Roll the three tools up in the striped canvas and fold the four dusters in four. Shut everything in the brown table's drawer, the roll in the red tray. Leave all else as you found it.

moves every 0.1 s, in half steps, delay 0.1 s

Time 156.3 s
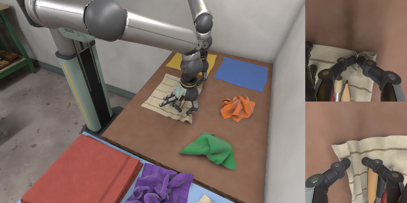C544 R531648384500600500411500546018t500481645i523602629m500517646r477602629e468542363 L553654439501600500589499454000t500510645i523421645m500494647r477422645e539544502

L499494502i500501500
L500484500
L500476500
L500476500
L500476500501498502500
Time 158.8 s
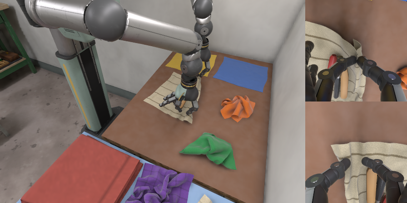C544 R531648384500600500411500546018t500481645i523602629m500517646r477602629e468542363 L554638438507600496589492454000t500510645i523423645m500494647r477422645e539535507

L499498502496500493500
L499498502496500493500
L498498501496500493500
L498498501496502491500
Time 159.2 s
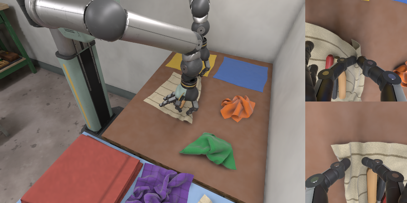C544 R531648384500600500411500546018t500481645i523602629m500517646r477602629e468542363 L555638438513599493588485455000t500510645i523423645m500494647r477422645e539535509

L497498503496502491500
L497498503496500493500
L499498502496498493500
L499498502496500493500
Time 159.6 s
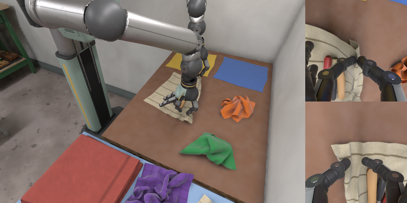C544 R531648384500600500411500546018t500481645i523602629m500517646r477602629e468542363 L555638438519598490587479455000t500510645i523422645m500494647r477422645e539535511

L499498502496500493500
L499498502496500493500
L499498502496500491500
L497498503496500493500
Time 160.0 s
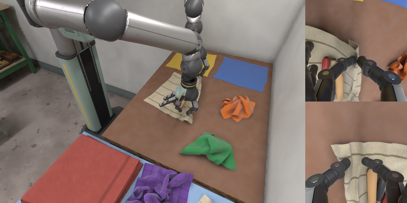C544 R531648384500600500411500546018t500481645i523602629m500517646r477602629e468542363 L555638438524596487585473456000t500510645i523423645m500494647r477422645e539535513

L495504505
L493510506500500500500
L490514509503500503500e500506494
L488516509e500506494
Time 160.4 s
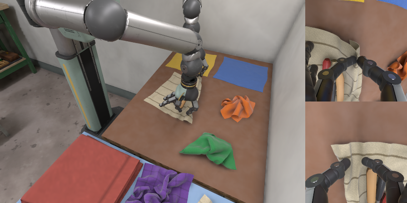C544 R531648384500600500411500546018t500481645i523602629m500517646r477602629e468542363 L554640439526596487585471456000t500510645i523423645m500494647r477422645e540535514

L486516510502500506500e501510496
L487516512504500507500
L488512511504500507500
L488508509504502507500
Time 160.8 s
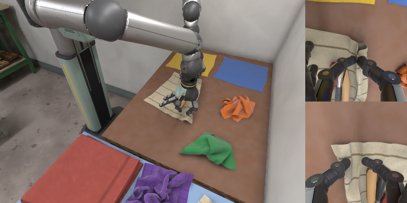C544 R531648384500600500411500546018t500481645i523602629m500517646r477602629e468542363 L552644442522597489586476455000t500510645i523422645m500494647r477422645e540537514

L490506509504500507500
L490508509504500507500
L488508509504500507500
L490506509504500507500
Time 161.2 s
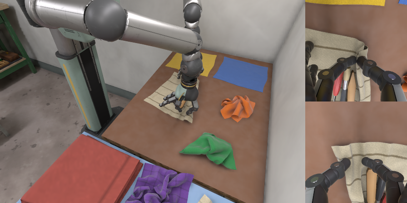C544 R531648384500600500411500546018t500481645i523602629m500517646r477602629e468542363 L549646443516598492587482454000t500510645i523422645m500494647r477422645e540538514

L489506507504500507500
L489508507504500507500
L488508509504500507500
L490506509504500507500
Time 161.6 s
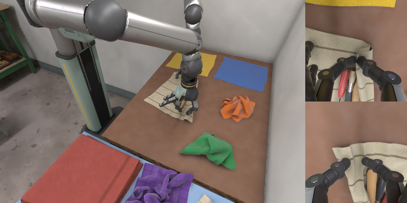C544 R531648384500600500411500546018t500481645i523602629m500517646r477602629e468542363 L547648445510599495588488454000t500510645i523422645m500494647r477422645e540539513

L490506509504500507500
L489508507504500507500
L487510507504500507500
L489508507504500507500
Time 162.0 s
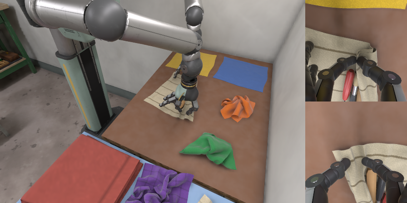C544 R531648384500600500411500546018t500481645i523602629m500517646r477602629e468542363 L545650447505600498588495454000t500510645i523422645m500494647r477422645e540540513

L491506504504500507500
L493504504
hold
hold
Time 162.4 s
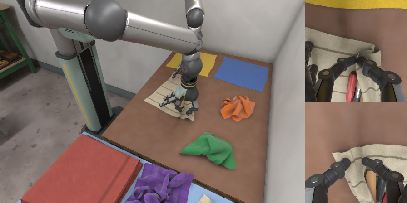C544 R531648384500600500411500546018t500481645i523602629m500517646r477602629e468542363 L544651448501600500589499454000t500510645i523422645m500494647r477422645e540542512

hold
R502494501 Lt500485493i500497499m500522487r500498499
R508490500 Lt500494496i500488494m500509493r500488493
R506492500 Lt500505499i500482489m500494498r500486492
R502496501 L498496501t500509500i500480487m500489499r500479486
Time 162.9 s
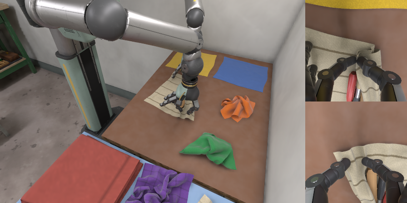C544 R532647384500600500411500546018t500481645i523602629m500517646r477602629e468541363 L544651448501600500589499454000t500510645i523419644m500493647r477420644e540542512

R508494500 L498486501t500511501i500487491m500488500r500484489
R515490496 L498476501t500508501i500491493m500491501r500489491
R515490496 L499470498t500503500m500497500r500495496
R512494497 L501470496
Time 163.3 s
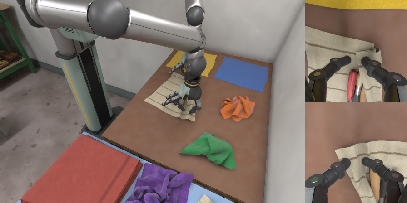C544 R534646384500600500411500546018t500481645i523602629m500517646r477602629e469541365 L544649448501600500589499454018t500519645i523400632m500482646r477399631e540540513

R510496499 L504476491m500501500
R510498499 L506482482
R509498502 L506490474
R507498502 L505496470
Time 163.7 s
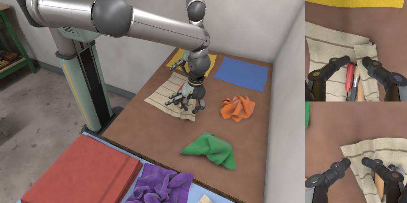C544 R537645383500600500411500546018t500481645i523602629m500517646r477602629e471541367 L545644445501600500589499454019t500519645i523398630m500482646r477397629e540538511

R505498503 L505500470
R503498503 L504500468e492498461
R501498504 L504498468500500500500e492502461
R501498504 L506498467e492508463
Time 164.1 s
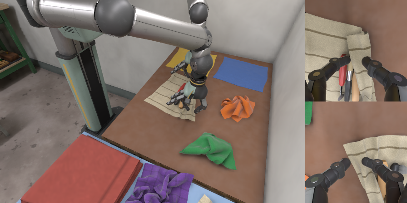C544 R539645384500600500411500546018t500481645i523602629m500517646r477602629e472542369 L546644438500600500589500454019t500519645i523398629m500483646r477397629e538538504

R501500504 L505500470e491506465
R499500504 L505500470
R499498504 L504498468
R501496504 L504498468
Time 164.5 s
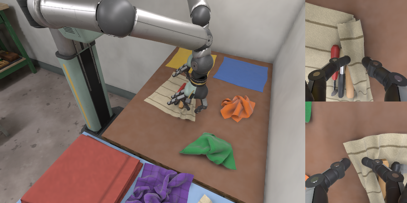C544 R539645385500600500411500546018t500481645i523602629m500517646r477602629e473542370 L548644431500600500589500454019t500519645i523398629m500483646r477397629e537538497

L505500470
R499498502 L503500472
R499498504 L502500475
L502500483
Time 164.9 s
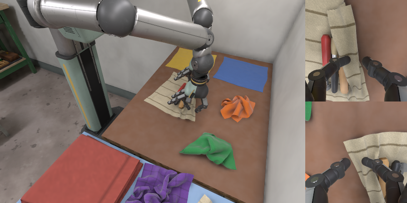C544 R540645385500600500411500546018t500481645i523602629m500517646r477602629e473542370 L549644424500600500589500454019t500519645i523398629m500483646r477397629e535540490

L500500494
hold
L498498501
hold
hold
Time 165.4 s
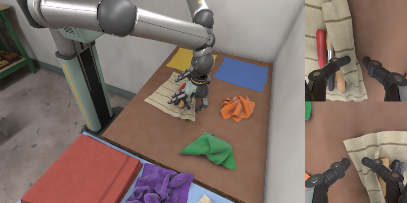C544 R540645385500600500411500546018t500481645i523602629m500517646r477602629e473542371 L550644422500600500589500454019t500519645i523398629m500483646r477397629e534540488

R499498502500498500500
R497498505500494500500 L499496502500502500500
R498500507500490500500 L501494504500504500500
R498500509500488500500 L502492506500506500500
R498500509500486500500 L502492508500506500500
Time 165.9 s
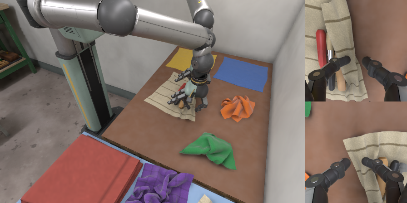C544 R540645386500600500409500542018t500481645i523602629m500517646r477602629e473542371 L550644422500600500588500452019t500519645i523398629m500483646r477397629e534540488

R498502509500486500500 L504492507500506500500
R500504506500486500500 L506492509500506500500
R500504506500486500500 L507492511500506500500
R498504507500486500500 L507492513500506500500
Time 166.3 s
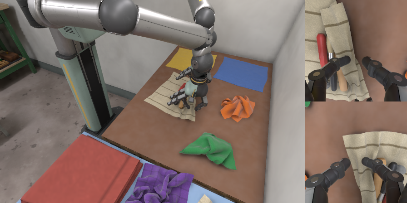C544 R540646388500600500405500532018t500481645i523602629m500517646r477602629e474542372 L551642423500600500586500448019t500519645i523398629m500483646r477397629e534539489

R498504507500486500500 L507492513500506500500
R497504505500486500500 L507492513500506500500
R497504505499486498500 L510492514500506500500
R499506504499488498500 L513494517500510500500
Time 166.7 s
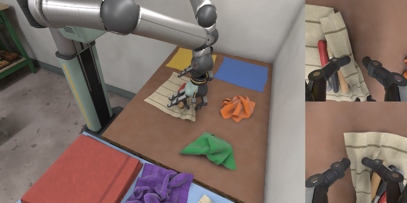C544 R540647389500600500402499522018t500481645i523602629m500517646r477602629e475542373 L553641426500600500583500444019t500519645i523398629m500483646r477397629e535537491

R499508504500494500500 L513494519500512500500
R497512505500496500500 L516492523500514500500
R497512503500494500500 L519492526500514500500
R497510503 L516494523499510498500
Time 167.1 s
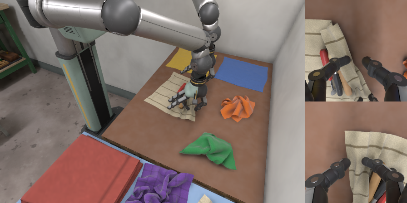C544 R540649390500600500401500515018t500481645i523602629m500517646r477602629e475543374 L557640430500600500578500437019t500519645i523398629m500483646r477397629e536536495

R499508502500498500500 L511496518500508500500
hold
hold
hold
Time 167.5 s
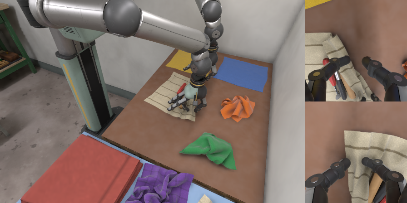C544 R541652390500600500401500513018t500481645i523602629m500517646r477602629e476544374 L560639433500600500574500432019t500519645i523398629m500483646r477397629e536535498

hold
L499498502
R498500501
R498502501
R496504501
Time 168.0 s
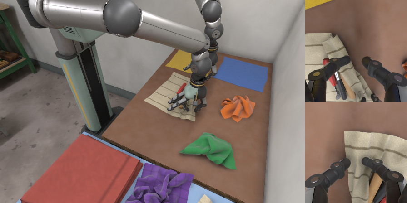C544 R541652390500600500401500513018t500481645i523602629m500517646r477602629e476544374 L560639434500600500574500432019t500519645i523398629m500483646r477397629e536535498

R496504501
R496504501
R498504501
R498504501
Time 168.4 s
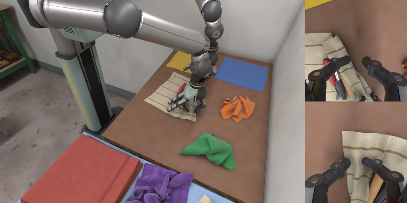C544 R540653390500600500401500513018t500481645i523602629m500517646r477602629e476545374 L560639434500600500574500432019t500519645i523398629m500483646r477397629e536535498

Rt500499500
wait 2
R496504501t500503500m500497500
Rm500495500
Rt500504500
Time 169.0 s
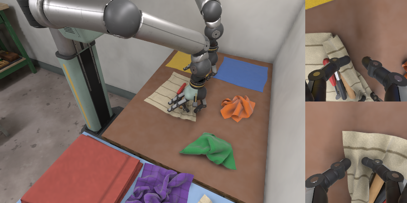C544 R541653390500600500401500513016t500483644i523602629m500516646r477602629e476545374 L560639434500600500574500432019t500519645i523398629m500483646r477397629e536535497

Rm500496500
Rt500503500m500496500
Rt500503501m500496501
Rt500503501m500496501
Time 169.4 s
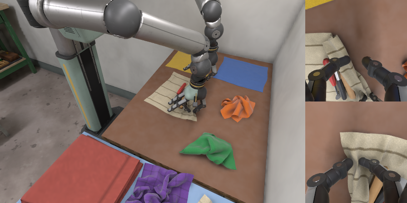C544 R541653390500600500401500513007t500486644i523602629m500511646r477602629e476546375 L560639434500600500574500432019t500519645i523398629m500483646r477397629e536535497

Rt500503501m500496500
Rt500504500m500495500
R496504499t500505500m500494500
Rt500500499
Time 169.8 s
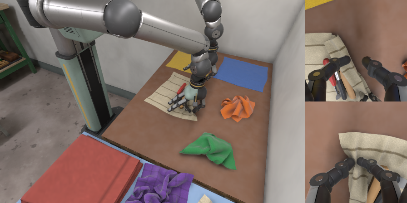C544 R541653390500600500401500513001t500489645i523602629m500508647r477602629e476545375 L560639434500600500574500432019t500519645i523398629m500483646r477397629e536535497

Rt500501500m500498499
Rt500507497i500498502m500489495r500498502
Rt500514494i500494505m500481489r500494505
Rt500517492m500475486
Ri500494505r500494505
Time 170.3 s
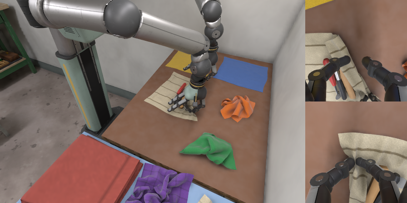C544 R541653390500600500401500513000t500489645i523601631m500506647r477601631e476545375 L560639434500600500574500432019t500519645i523398629m500483646r477397629e536535497

R496502499i500494505r500494505
Ri500494505r500494505
R496504501i500493505r500493505
hold
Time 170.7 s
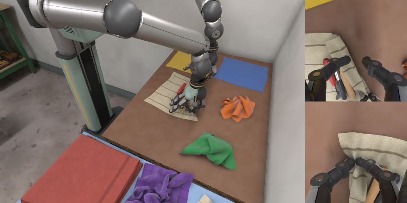C544 R541653390500600500401500513000t500489645i523594637m500506647r477594637e476545374 L560639434500600500574500432019t500519645i523398629m500483646r477397629e536535497

hold
Ri500497502r500497502
hold
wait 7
R498500499501500502500
